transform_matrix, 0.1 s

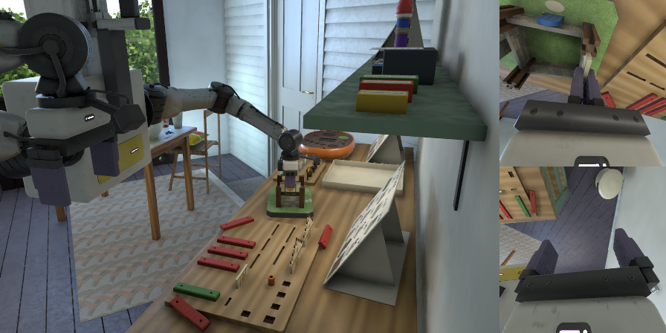R 312 -413 501, 0 0 -100, 0 -100 0, 94. L 429 553 120, 0 0 -100, 17 -99 0, 5. Base. Camera 664 -821 690, -26 91 -34, 96 27 -2
right matrix: 1.000 -0.001 0.000 0.312 -0.001 -1.000 0.000 -0.413 0.000 0.000 -1.000 0.501; gripper: 0.094
left matrix: 0.986 0.166 0.001 0.429 0.166 -0.986 -0.002 0.553 0.000 0.002 -1.000 0.120; gripper: 0.005
base: 0.000 0.000 0.000

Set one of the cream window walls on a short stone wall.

left matrix: 0.986 0.167 0.001 0.429 0.167 -0.986 -0.002 0.553 0.000 0.002 -1.000 0.114; gripper: 0.000
